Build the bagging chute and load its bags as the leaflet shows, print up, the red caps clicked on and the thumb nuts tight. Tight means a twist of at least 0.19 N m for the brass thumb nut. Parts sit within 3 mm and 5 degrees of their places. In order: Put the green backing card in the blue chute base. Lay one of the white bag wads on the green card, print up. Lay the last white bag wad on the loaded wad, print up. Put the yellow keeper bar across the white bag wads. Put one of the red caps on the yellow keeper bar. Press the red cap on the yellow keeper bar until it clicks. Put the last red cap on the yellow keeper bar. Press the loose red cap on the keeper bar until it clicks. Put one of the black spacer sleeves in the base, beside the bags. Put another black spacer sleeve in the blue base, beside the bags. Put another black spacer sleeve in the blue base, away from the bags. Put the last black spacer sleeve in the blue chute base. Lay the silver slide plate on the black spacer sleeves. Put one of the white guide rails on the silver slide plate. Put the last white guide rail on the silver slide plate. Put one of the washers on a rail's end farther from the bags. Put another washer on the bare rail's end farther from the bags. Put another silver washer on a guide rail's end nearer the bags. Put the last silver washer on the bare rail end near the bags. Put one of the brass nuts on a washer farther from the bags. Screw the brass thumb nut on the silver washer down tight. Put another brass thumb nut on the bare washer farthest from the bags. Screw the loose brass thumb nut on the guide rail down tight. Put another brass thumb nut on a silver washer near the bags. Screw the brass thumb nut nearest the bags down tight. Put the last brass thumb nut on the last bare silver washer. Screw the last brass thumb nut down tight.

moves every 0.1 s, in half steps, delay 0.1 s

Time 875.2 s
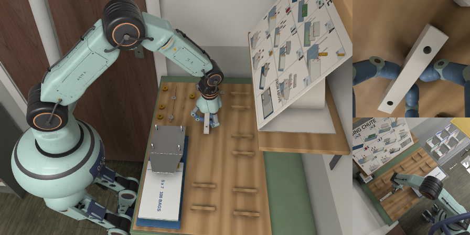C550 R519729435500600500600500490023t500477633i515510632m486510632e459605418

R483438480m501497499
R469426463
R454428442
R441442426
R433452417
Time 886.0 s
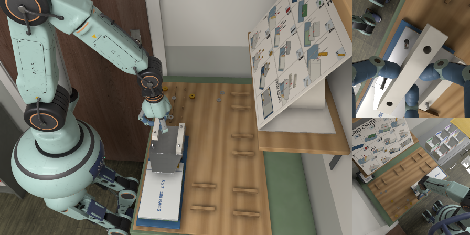C550 R470703408500600503600500490023t500477633i515510632m485509632e413575403

R492518486
hold
hold
hold
R500502500
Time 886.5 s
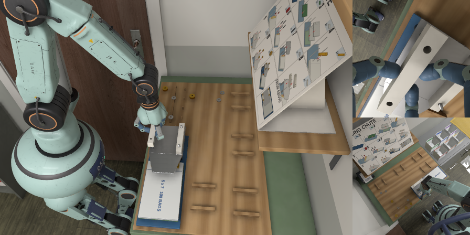C550 R469706406500600502600501490023t500477633i515510632m485509632e415575403

R500508500
R500512500
R500512500503500500500
R500510500
R500510500500500500500
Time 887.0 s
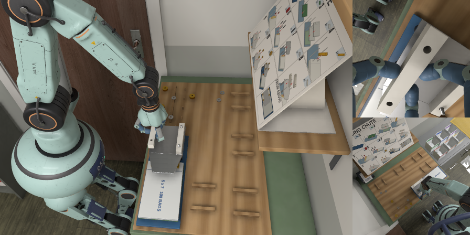C550 R469708406499600503600501490023t500477633i515510632m485509632e417576403

R500512500
R500512500
R500510500
R500510500
R500512500
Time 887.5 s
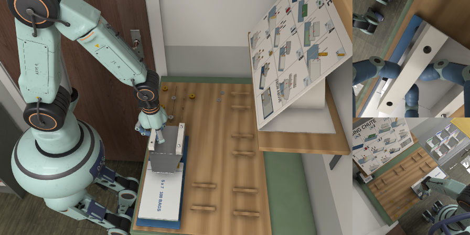C550 R469711406499600503600501490023t500477633i515510632m485509632e420577403

R500512500
R500510500
R500510500
R500512500t500503498
R500508500t500502499i500498499m500499500
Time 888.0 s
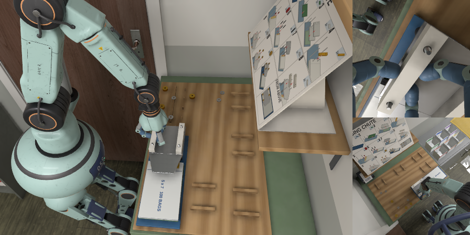C550 R469715406499600503600501490023t500477633i515510632m485509632e423578403

Rt500499500i501500500m499500500
Rt500498500i502501500m498501500
Rt500495500i504502500m496502500
Rt500495500i507504500m493504500
Rt500498499i506503500m494503500
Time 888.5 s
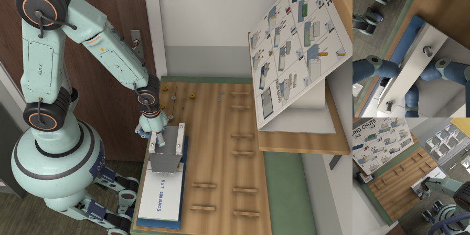C550 R469715406499600503600501490032t500472633i519512632m482511632e423578403

Rt500501499
Rt500502500
hold
hold
Rt500501500
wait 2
R500476500t500501500i499499500m501499500
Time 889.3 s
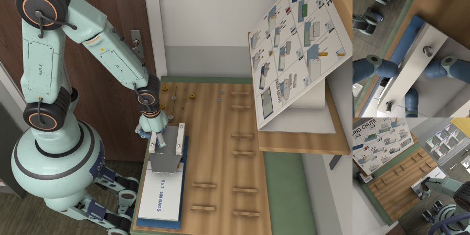C550 R469715406499600503600501490036t500474633i523514632m478513632e423578403

R500446500t500502499i497498499m502498499
R500412503t500504500i496498500m503498500
R504394516500496500500t500502499i498499499m502499499
R511408557500486500500t500502501i499499501m502499501
R522442599499478501500t500500499i498499499m502499499
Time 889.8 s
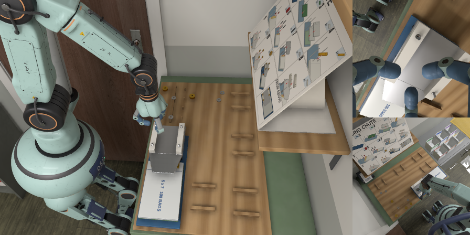C550 R470693411500600503600500495030t500477632i520512632m480512632e405573403

R529478623497472500500t500499501i501500501m499500501
R530502633499470499500t500501499i497498499m502499499
R529512637500468500500t500499501i501500501m499500501
R529516635500468500500t500502499i498498499m502499499
R529526632500470500500t500501501i501500501m500500501
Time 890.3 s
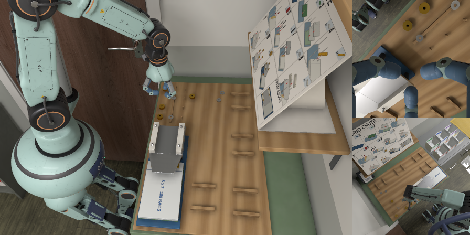C550 R479692446500600499597500523028t500477632i519510632m481511632e418577412

R527542627500472500500
R523574606501476499500
R515604575501482499500
R508620542503490500500
R503618517503496500500
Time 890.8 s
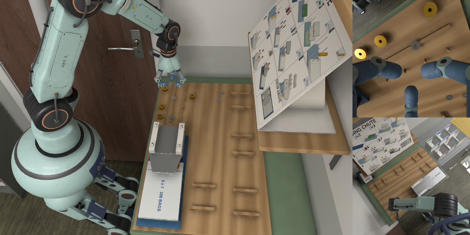C550 R484713470500600499591501540027t500478633i519510633m481511633e437589430

R500596503
R499566499
R499532499
hold
hold
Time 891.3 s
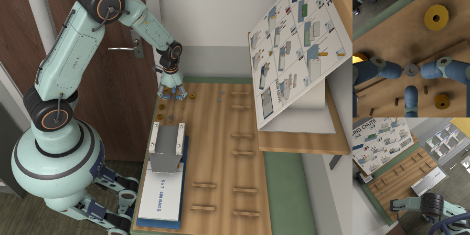C550 R484728470500600500591500541028t500478633i519510633m481511633e444596435

hold
R500504500
R500508503
R500510503
R500512500
R500512500
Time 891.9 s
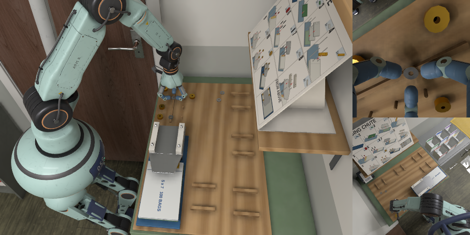C550 R484730471500600500591500541028t500478633i519510633m481511633e445597436

R500512500
R500508500
R500498500i500501501
hold
R500500500
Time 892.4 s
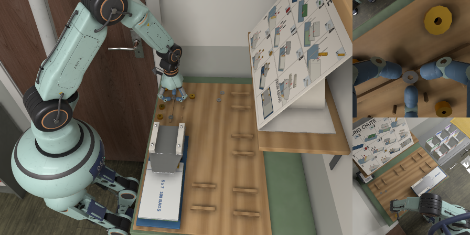C550 R484731471500600500591500541028t500478633i519511632m481511633e445598436

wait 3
Rt500505500i496497500m504498500
hold
Rt500505500i496497500m504497500
Rt500504500i496498500m504497500
Rt500504500i496498500m504497500
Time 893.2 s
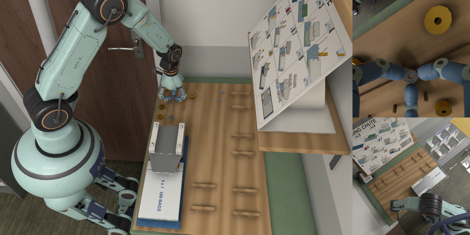C550 R484731471500600500591500541018t500484633i515508632m485508633e445598436

Rt500504500i496498500m505498500
Rt500500499i496498500m500500499
Rt500502498i497499498m503498498
Rt500503497i495497496m506497496
R499502499i497498497m505498497
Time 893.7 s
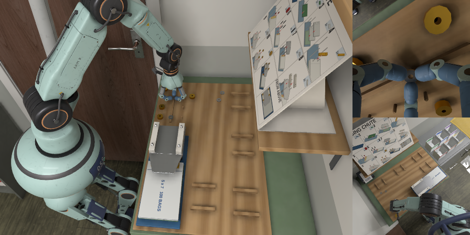C550 R484731471500600500591500541014t500485633i512507633m486507633e445598436

hold
R500502500m505497497
Ri496497497
hold
hold
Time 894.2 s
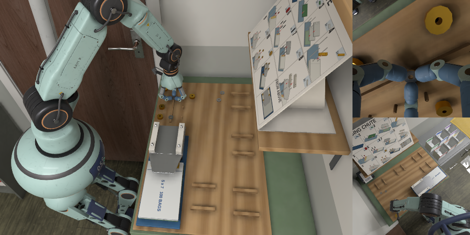C550 R484731471500600500591500541014t500485633i512507632m487508633e445598436

hold
R496490484
R490474465
R482458433
R475450406
R471444394
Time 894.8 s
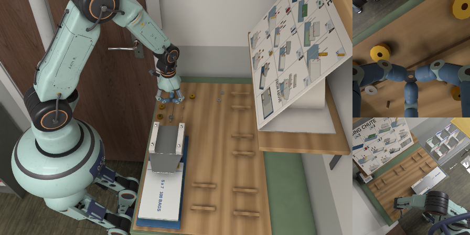C550 R480723457500600500591500541014t500485633i512507633m487508633e439589427

R470444389
R468442385
R470444387
R471446391
R474454402
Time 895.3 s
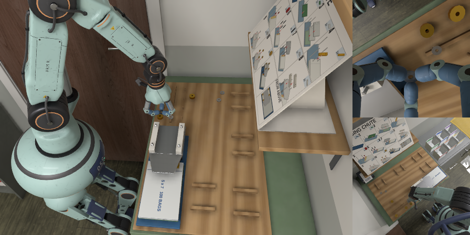C550 R472708427500600501591499541014t500486633i512507633m487508633e420577408

R481480432
R489506460
R499512484m505496496
R501506496
hold
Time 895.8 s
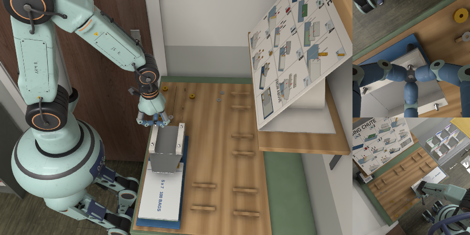C550 R469706417500600500591500541013t500485633i512507632m486507633e416576405

hold
hold
R500506500499500499500
R499510501497500497500
R499510501497500497500
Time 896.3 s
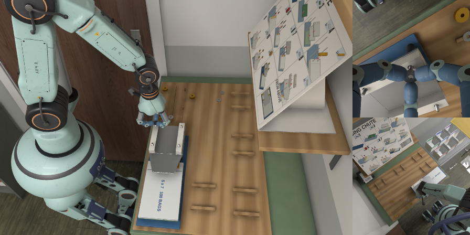C550 R469707417501600499591500541013t500485633i512507632m486507633e416576406

R500510500499502496500
R500512500
R500512500
R500510500
R500510500t500502499i497498498m504497497
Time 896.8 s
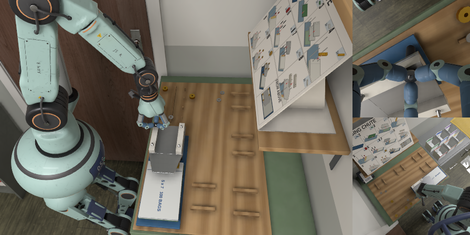C550 R469710417503600498591498540013t500485633i512507632m486507633e418577406

Rt500501499i499499499m501499499
Rt500499500i501501500m499501500
Rt500496500i503502500m497502500
Rt500494500i506503500m495503500
Rt500494500
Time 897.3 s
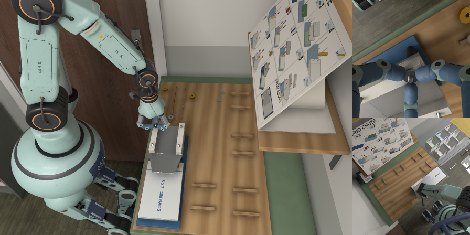C550 R469711417503600498591498540019t500482632i514508632m484509633e419577406

Rt500495500i504502500m498502500
Rt500498500
hold
Rt500501500
hold
R501498504t500500501i501501500m499500500
R506488511t500499500
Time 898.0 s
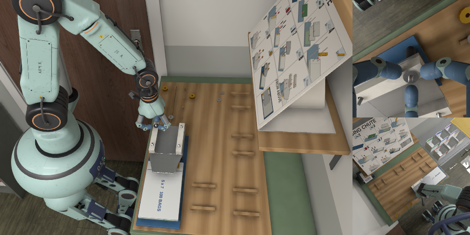C550 R469711417503600498592498540027t500479633i518510632m482511633e419577406

R514484528
R526490558501500501500
R538504584501498504500
R545524594
R540546587503500503500
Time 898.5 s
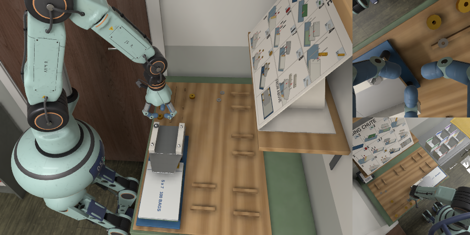C550 R477711434501600498591500541028t500478633i519511632m481511633e427580413

R528568560
R515578533
R506562514
R501540504
R499518499
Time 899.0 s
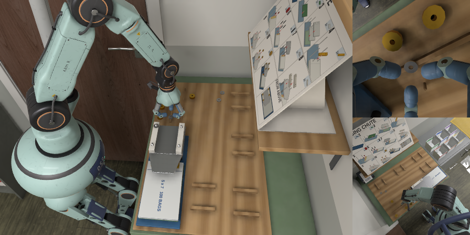C550 R481727443500600499591501541028t500478633i519511632m481511633e442590422

hold
hold
hold
R500502500
R500506500500498500500
R501510501
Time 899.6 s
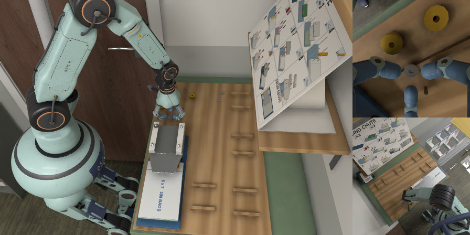C550 R481728443500600499591500541028t500478633i519511632m481511633e442591422

R501510501
R500512500
R500512500
R500510500
hold
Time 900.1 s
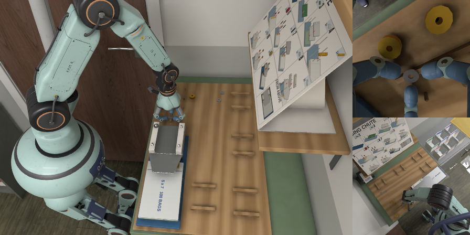C550 R481731443500600500591500542028t500478633i519511632m481511633e444592423

R500498500i500500502
hold
Ri500500502
hold
R499502499i501501501
hold
Rt500505500i496498500m505497499
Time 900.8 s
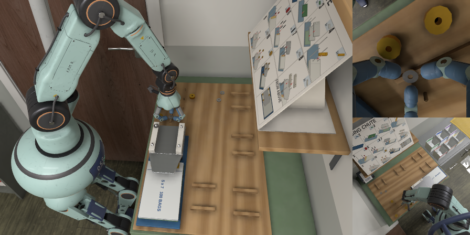C550 R481731443500600500591500542028t500478632i519511633m481511633e444592423

Rm505497500
Rt500505500i496497500
Rt500504500i496497500m504498500
Rt500503500i496498500m505498500
Rt500504500i496498501m505497500
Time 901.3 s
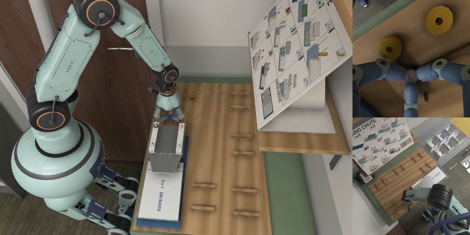C550 R481731443500600500591500542014t500484633i513508632m487507633e444592423

Rt500499500i500500501m501500499
Rt500501498i497498498m503498497
Rt500503497i496498496m504497496
Rt500503498i496498497
Rm504498497
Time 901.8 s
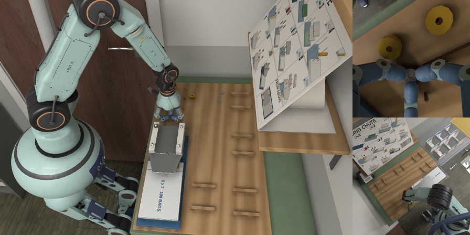C550 R481731443500600500591500542014t500484632i513507632m488507632e444592423

hold
hold
R500480500
R501456496
R510434473
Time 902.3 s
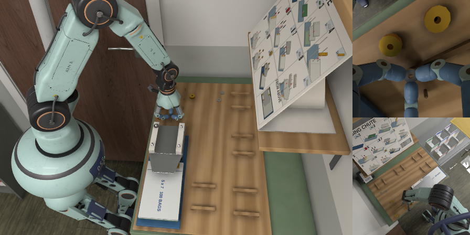C550 R481726443500600500591500541014t500484632i513507632m488507632e441589421

R520422449
R530426425
R536436411
R537442407
R533452414
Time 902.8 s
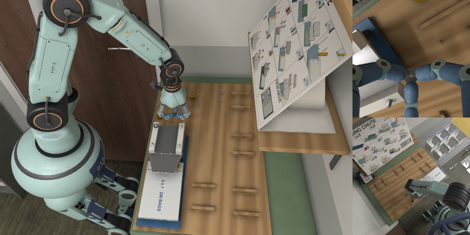C550 R489707423500600500591500542014t500484632i513507632m488507632e430582409

R523482441
R513510470
R506514489
hold
R500500500499502499500
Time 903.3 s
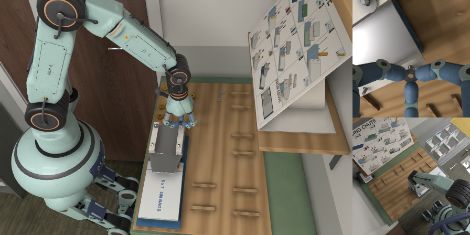C550 R492706414500600500591500541014t500484632i513507632m488507632e431582406

hold
R500502500500500500500
hold
hold
hold
R500504500501500501500
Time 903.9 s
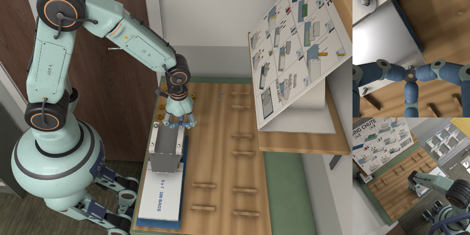C550 R492706414500600499591500541014t500484632i513507632m488507632e431582406

R500508500503500503500
R503512500503500503500
R503512500
R501512499501500501500
R500510500
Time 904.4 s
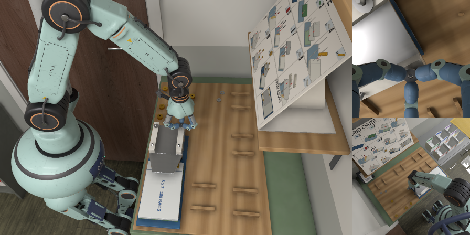C550 R492709414498600501591501541014t500484632i513507632m488507632e434583406

R500510500
R500510500t500502499i497499499m502498499
Rt500501500i499500500m501499500
R500502500t500499500i501501500m499501500
Rt500496500i503502500m497502500
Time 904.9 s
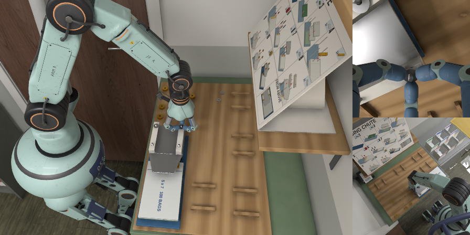C550 R492711414498600501591501541014t500484633i513507632m488507632e435584406

Rt500495500i505502500m495503500
Ri504502500m495503500
hold
hold
hold
Rm499500500
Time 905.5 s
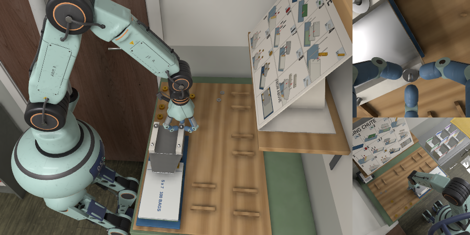C550 R492711414498600501591501541025t500479633i518510632m482510632e435584406

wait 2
R500496500t500499500i501501500m499501500
R500478500
R504464507
R527478536500496500500
R553504568500492500500
R570530591499492499500
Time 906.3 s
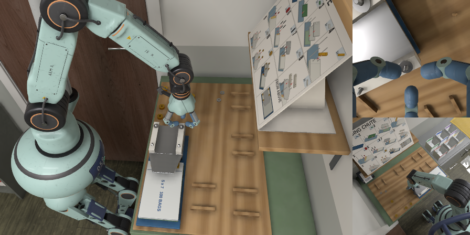C550 R496706419498600501590501543028t500478633i519511632m481511632e437585409

R573544597499492499500
R571548595500490497500
R569546592500490497500
R570548594500490497500
R571548592500492497500
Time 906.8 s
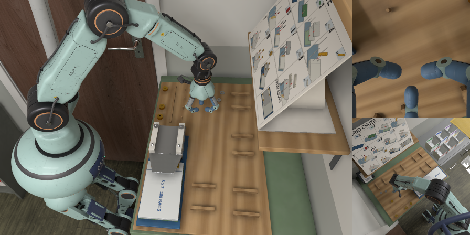C550 R516718445499600499586501550028t500478633i519511632m481511632e455602423

R569546590500492497500
R562544583501492499500
R543534558501494499500
R527524536
R513514516
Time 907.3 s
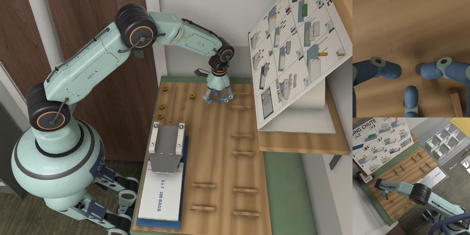C550 R531729465499600499583502556028t500478633i519511632m481511632e466620434

hold
R501500499501498499500
hold
hold
hold
